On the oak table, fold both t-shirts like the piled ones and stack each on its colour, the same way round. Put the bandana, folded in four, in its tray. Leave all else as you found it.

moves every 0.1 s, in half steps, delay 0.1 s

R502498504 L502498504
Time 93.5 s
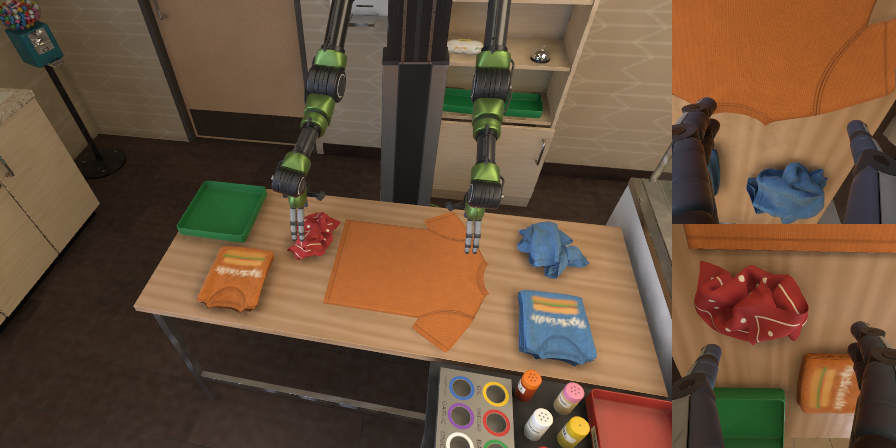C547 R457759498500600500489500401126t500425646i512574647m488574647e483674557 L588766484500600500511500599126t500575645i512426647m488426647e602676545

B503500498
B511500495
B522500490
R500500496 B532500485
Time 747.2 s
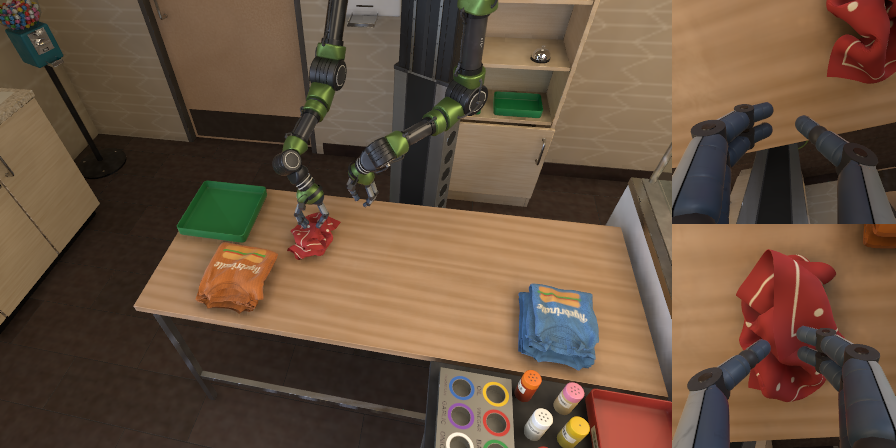C547 R463777510495598480402500522027t500477646i512521647m488521647e483686596 L506768527500600500416501555022t500520646i512481647m488481647e592695564

R500520500 L504524504500500502500
L504518504
R500506502
L502502502
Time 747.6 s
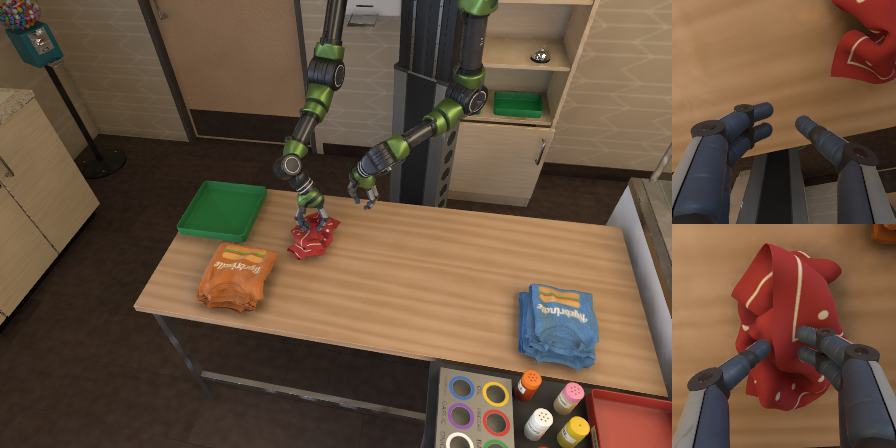C547 R463781510495598480402500522027t500477646i512521647m488521647e482685593 L507772528500600500416500555022t500520646i512481647m488481647e592695564

hold
hold
R502502502
R502504502
R502504500
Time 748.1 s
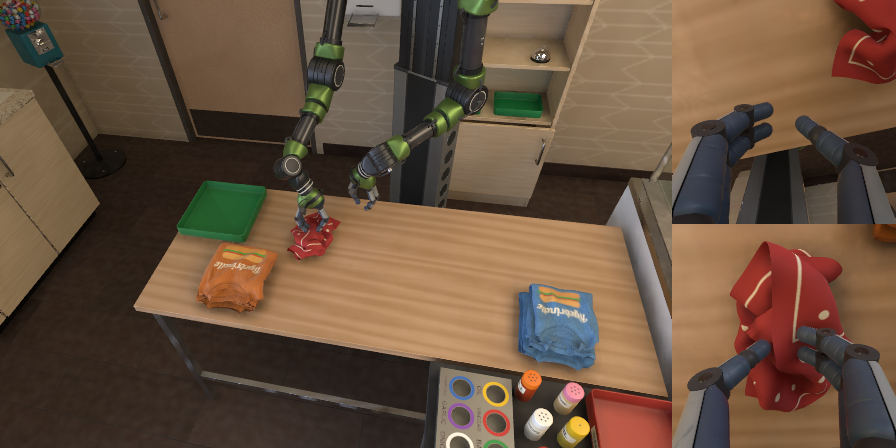C547 R463782510496598480402500522027t500477646i512521647m488521647e481685593 L507772528500600500416500555022t500520646i512481647m488481647e592695565

R500504500
hold
hold
hold
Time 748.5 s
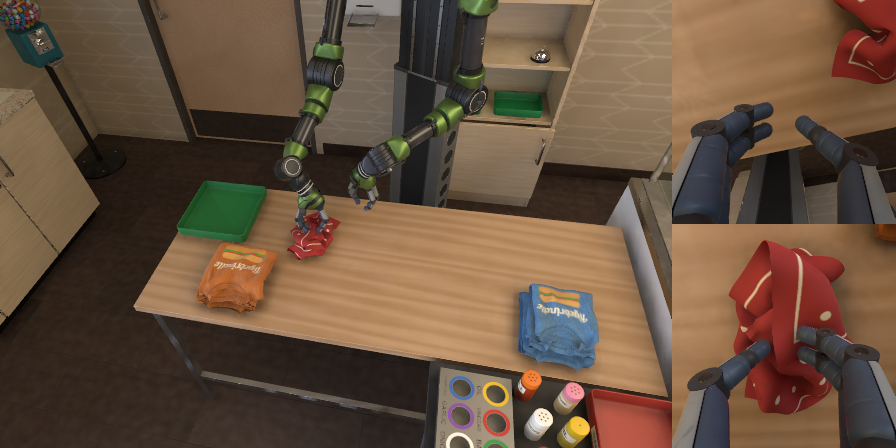C547 R463783510496598480402500522027t500477646i512521647m488521647e481684592 L507772528500600500416500555022t500520646i512481647m488481647e592695565

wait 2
R502498502t500504499i500497499m500497499
R504498502t500511496i500492497m500492497
R506498501t500520492i500484495m500484495
R506498501t500526486i500479491m500479491
R506498501t500522488i500480492m500480492
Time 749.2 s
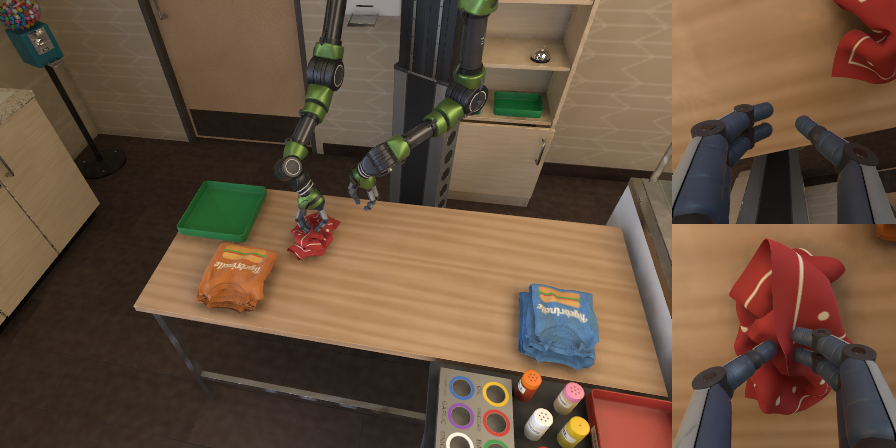C547 R463783510495598480402500522000t500492640i512510643m488510643e481684592 L507772528500600500416500555022t500520646i512481647m488481647e592695565

Rt500515492i500485494m500485494
R506498501
R506498499t500517491m500484493
R506498499i500485493
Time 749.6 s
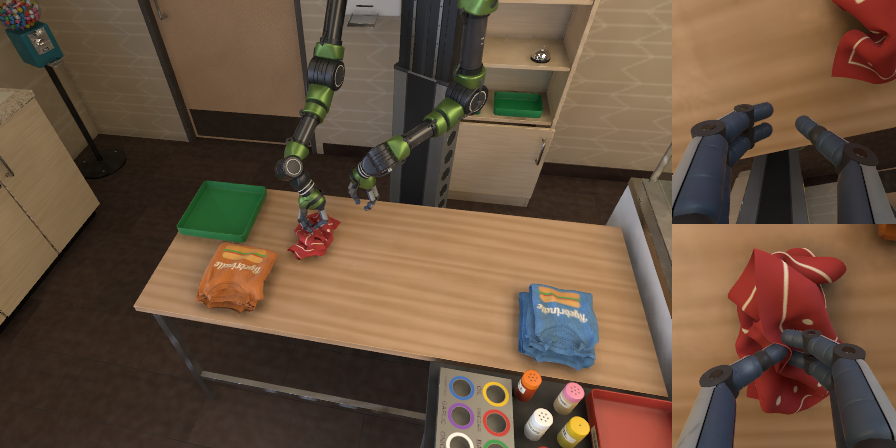C547 R464782510495598480402500522000t500495639i512506643m488507643e482685592 L507772528500600500416500555022t500520646i512481647m488481647e592695565

R506498499t500518490m500483492
R506498501i500484492
R506498501
Rt500519489
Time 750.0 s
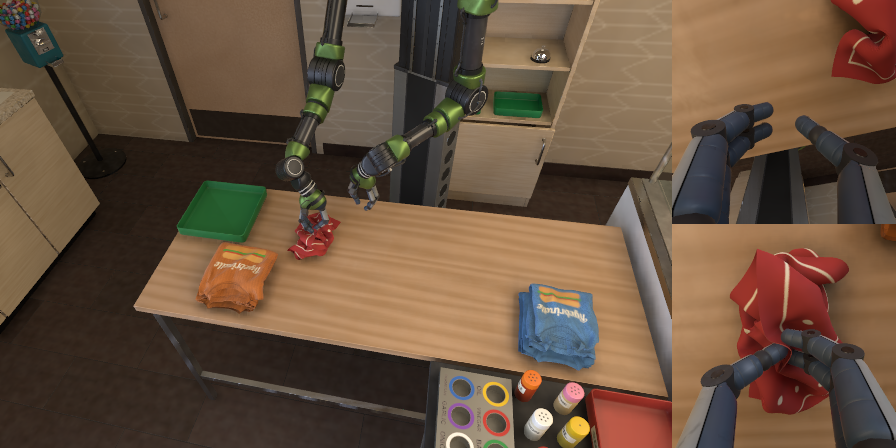C547 R464782509495598480402500522000t500495640i512506643m488507644e482685592 L507772528500600500416500555022t500520646i512481647m488481647e592695565

Rm500482491
hold
Ri500483492
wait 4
R496490502
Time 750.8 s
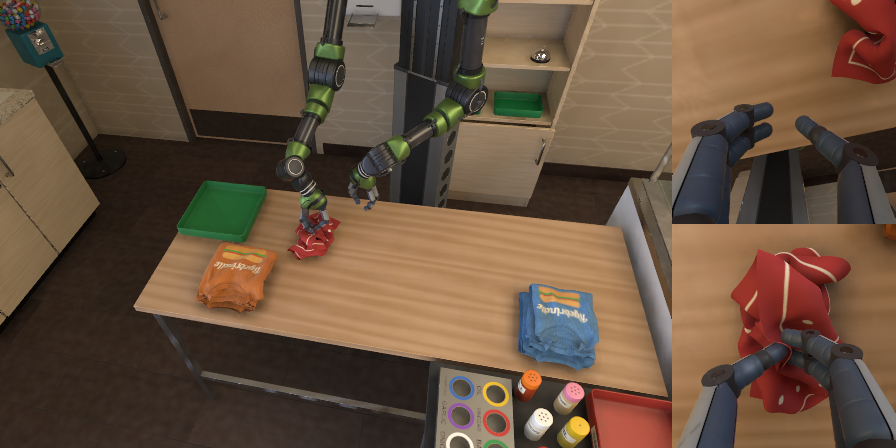C547 R465782509495598480402500522000t500495640i512506644m488507644e482685592 L507772528500600500416500555022t500520646i512481647m488481647e592695565

R492480505
R486474505
R486472505
R484470505
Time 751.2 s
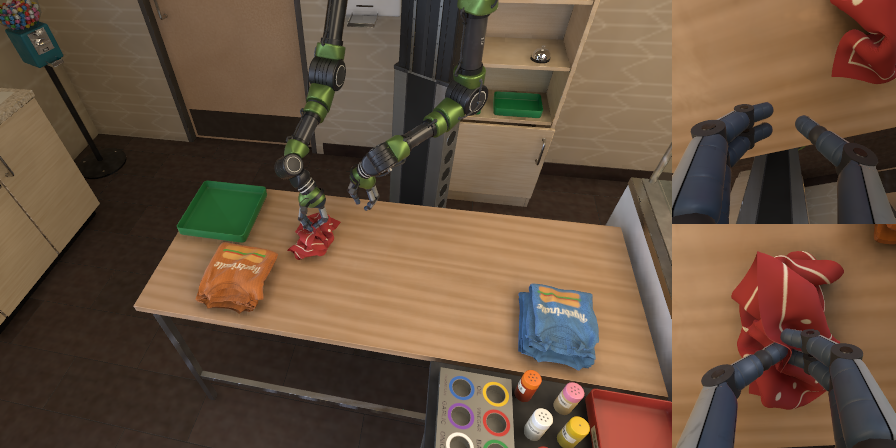C547 R463780510495598480402500522000t500495640i512505644m488507644e482685594 L507772528500600500416500555022t500520646i512481647m488481647e592695565

R484470505
R484470505
R486472505
hold
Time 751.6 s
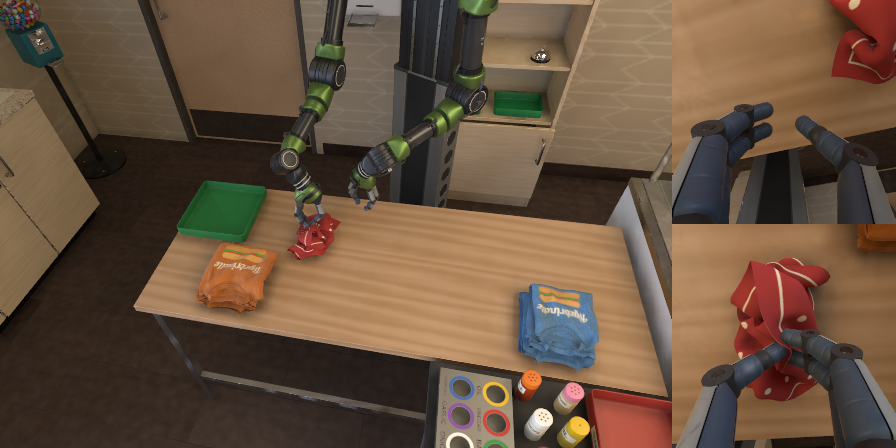C547 R461775510496598480402500522000t500495640i512505644m488507644e482686596 L507772528500600500416500555022t500520646i512481647m488481647e592695565

R496488504
hold
hold
hold
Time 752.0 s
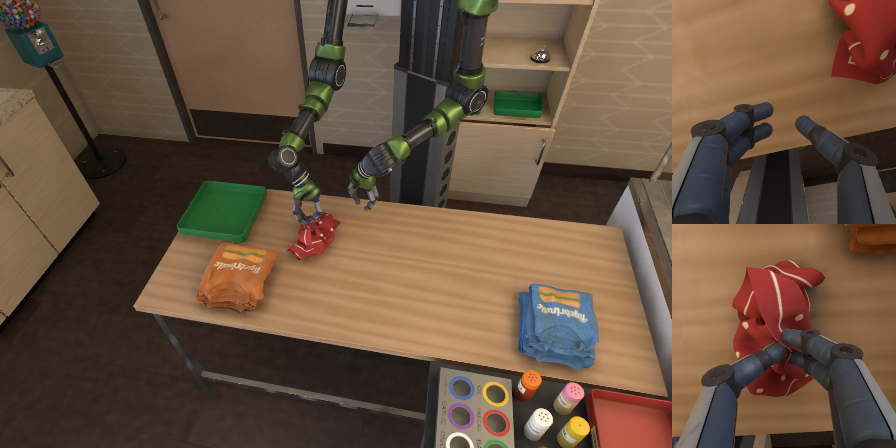C547 R460773511495598480402500522000t500495640i512505644m488507644e483687597 L507772528500600500416500555022t500520646i512481647m488481647e592695565

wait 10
R498498502
R487498507498502502500
R473496512500504504500
R461494517501506506500
R456494520501506506500
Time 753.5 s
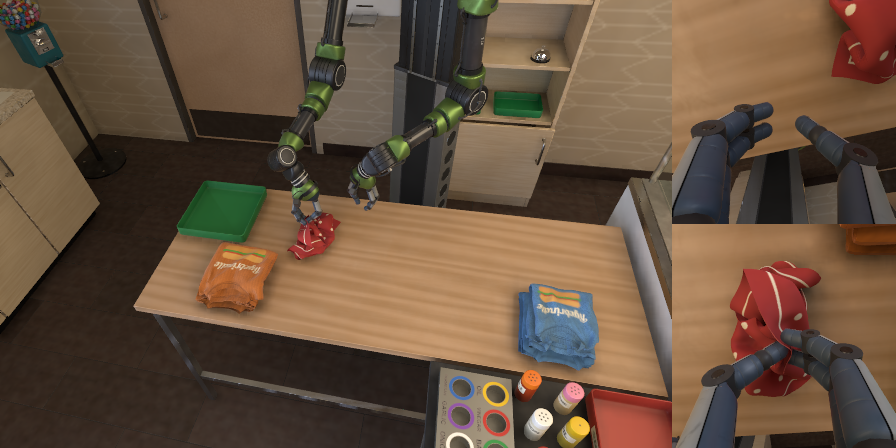C547 R458773511495598480403499523000t500495640i512505644m488507644e482687598 L507772528500600500416500555022t500520646i512481647m488481647e592695565

R454494520501506506500
R454494522501504506500
R454494522501504508500
R456494522503504508500
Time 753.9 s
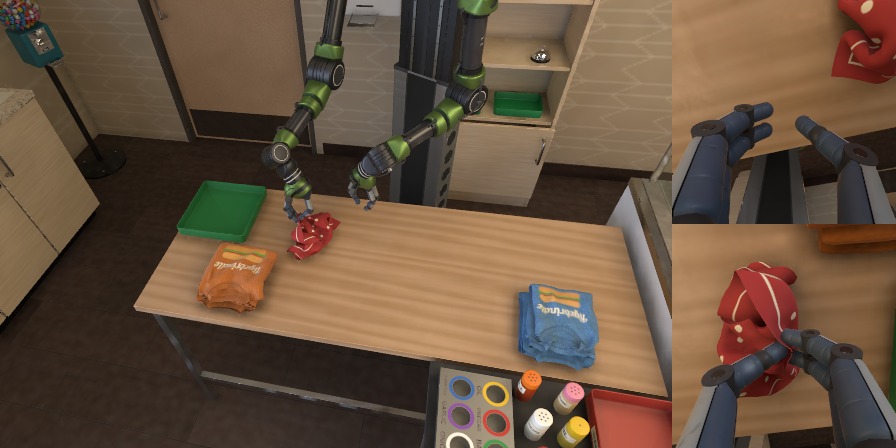C547 R451773514491598481403496526000t500495640i512505644m488507644e481687599 L507772528500600500416500555022t500520646i512481647m488481647e592695565

R456494520503506508500
R456494520503506506500
R454494520501506506500
R454494522501506506500
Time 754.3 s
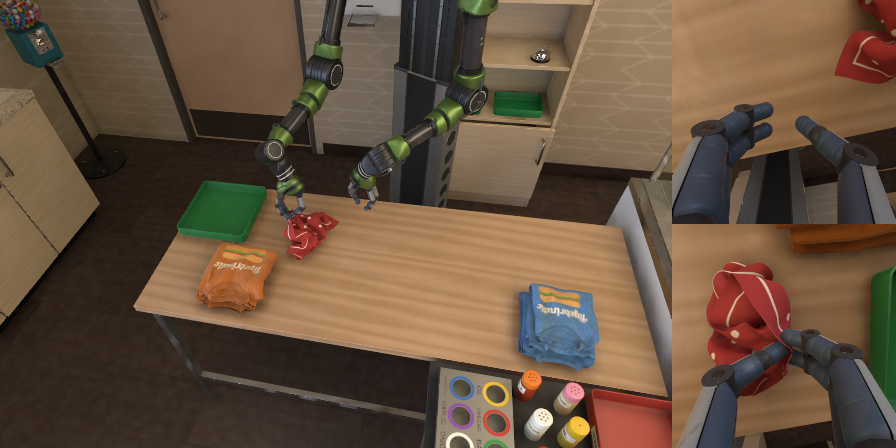C547 R444772517487597482404492528000t500495640i512505644m488507644e480687600 L507772528500600500416500555022t500520646i512481647m488481647e592695565

R454494522501506508500
R458494520
R469494515501504506500
hold
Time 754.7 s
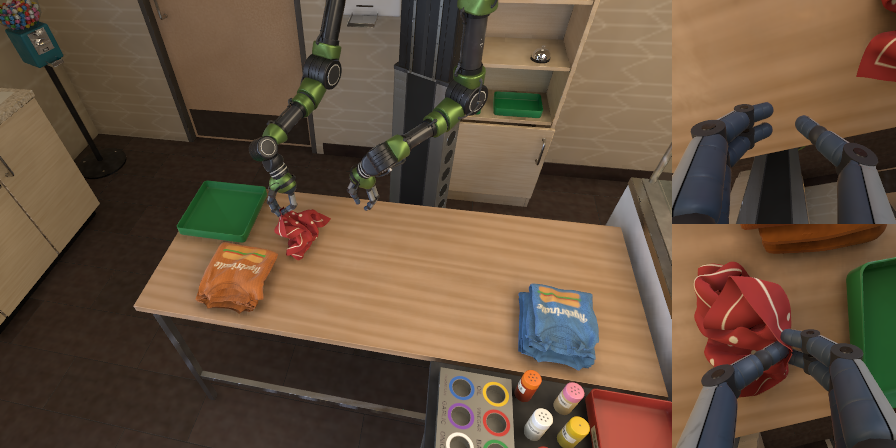C547 R435771521483597483406489531000t500495640i512505644m488507644e478687602 L507772528500600500416500555022t500520646i512481647m488481647e592695565

hold
hold
R500498502500500500500
hold
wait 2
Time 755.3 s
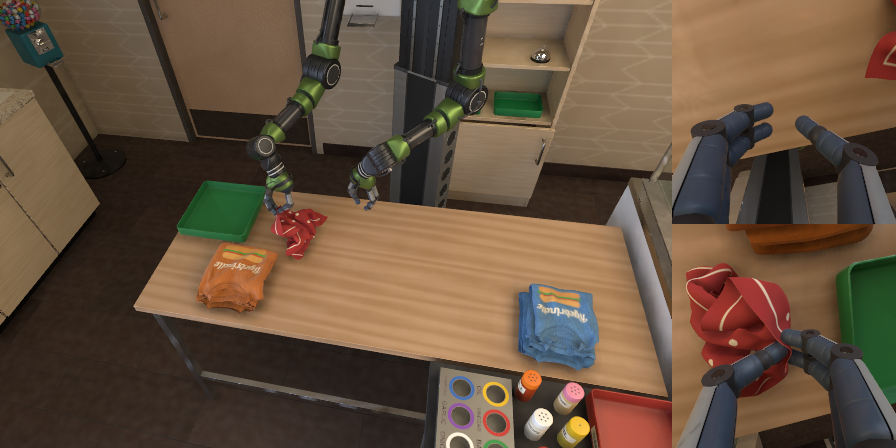C547 R434771522482597483406488532000t500495640i512505644m488507644e478687602 L507772528500600500416500555022t500520646i512481647m488481647e592695565

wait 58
L463504507500498500500
L427508514500496500500
L397512521500494500500
L392514524t500499500i500501500m500501500
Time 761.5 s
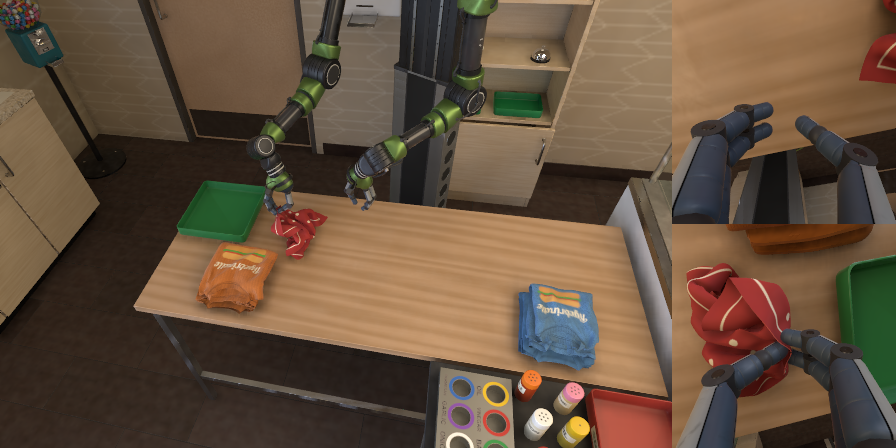C547 R434771522482597483406488532000t500495640i512505644m488507644e478687602 L503773528500600500416500554022t500520646i512481647m488481647e589695562

L396516523500496500500
L403518521500496500500
L413520520500496502500
L423522517500496502500
